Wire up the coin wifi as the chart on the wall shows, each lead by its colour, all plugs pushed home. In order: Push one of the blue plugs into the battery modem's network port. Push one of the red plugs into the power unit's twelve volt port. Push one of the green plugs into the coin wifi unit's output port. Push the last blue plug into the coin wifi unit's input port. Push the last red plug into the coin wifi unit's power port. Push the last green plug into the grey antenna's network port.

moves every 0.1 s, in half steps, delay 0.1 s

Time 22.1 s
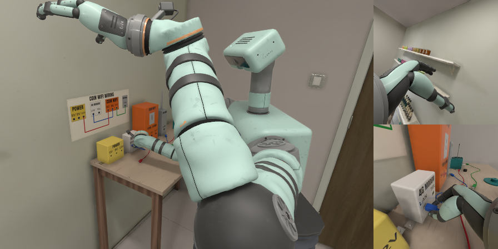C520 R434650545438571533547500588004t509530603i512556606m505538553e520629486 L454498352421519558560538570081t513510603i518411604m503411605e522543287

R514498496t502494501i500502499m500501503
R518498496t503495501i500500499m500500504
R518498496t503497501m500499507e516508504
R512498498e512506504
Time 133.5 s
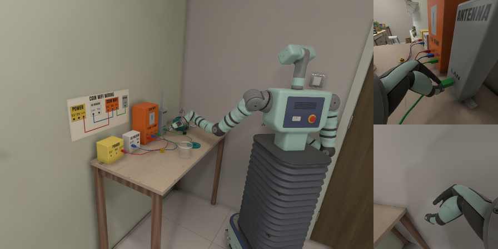C520 R659628633424550541547500588016t513519604i513560605m505537563e733638551 L479650622438571533547500588000t513470604i513453605m506463562e565623571

L494496506t501490497i502510497m500500497
L490496508t502490497i502512496m500500497
L486498510t502489496i502513495
L484500512t502488496i502514495m500500498
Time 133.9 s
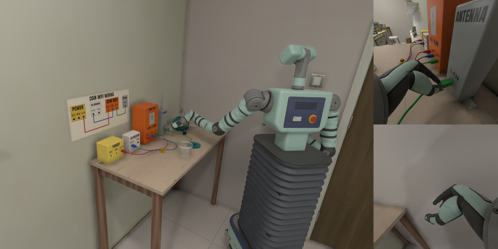C520 R660628633424550541547500588016t513519604i513560605m505537563e733638551 L479650623437571533547500588000t512468604i513453606m506463558e564622572

L480500514t503487495i503515494
L478500516t503487495i503516493
L480502516t502486495i503517493
Lt503485494i504518492
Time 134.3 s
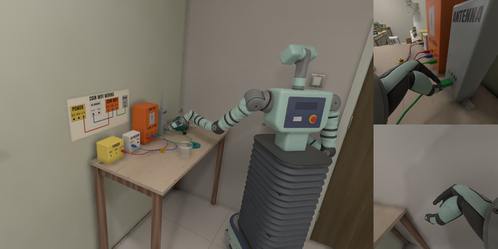C520 R660628632424550541547500588016t513519604i513560605m505537563e734638551 L478650623438571532546500589000t511467604i513453606m506463557e563621574

Lt503484494i503519492m500500499
Lt503483493i504520491
Li504521490
Lt504482492i505522490m500500499
L478500516t504481491i505523489
hold
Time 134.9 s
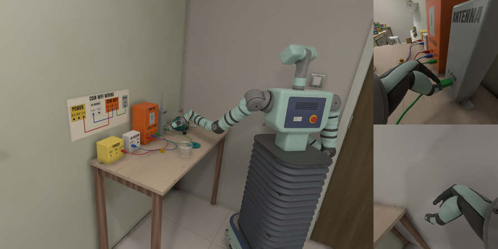C520 R660628632424550541547500588016t513519604i513560605m505537563e733638551 L478650624438571532546500589000t511466604i513453606m506463556e563620574

L494504504500500500500t503487495i503518493
Lt502492498i502512496
Lt501496499i501509497m500500501
hold
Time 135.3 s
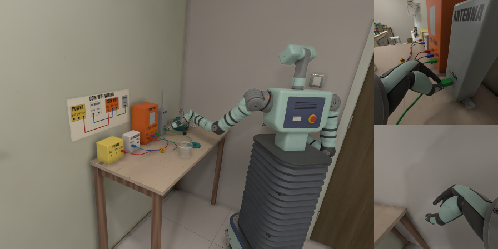C520 R659628633424550541547500588016t513519604i513560605m505537563e733638551 L478650623438571531545501589000t513467604i514453606m506463555e564621574

Lt501493497i502511496m500500502
Lt502491497i502512496
L494504504i503513495
Lt502489496i503514495
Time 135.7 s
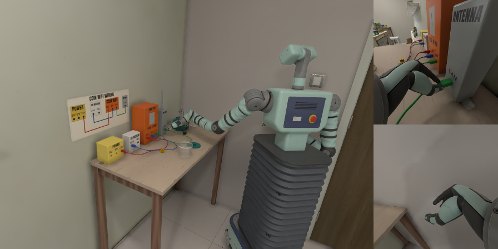C520 R659628633424550541547500588016t513519604i513560605m505537563e733638551 L478650623437571532546501589000t512467604i513453606m506463557e564621574

L496502504t502488496i503515494
Lt501487495i501516493
Lt501486495i501517493m500500499
Lt501485494i502518492
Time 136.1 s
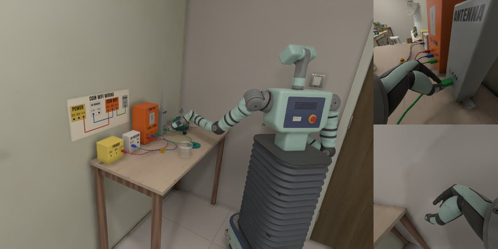C520 R659628633424550541547500588016t513519604i513560605m505537563e733638551 L478650623437571532546501589000t513467604i513453606m506463557e564621574

hold
Lt502483493i504520491
Lt502484493
L494502506t501492496i501511495m500500501
L492502506t500505500i500497499m500499503
L494502504t500514501i499488500m500499504
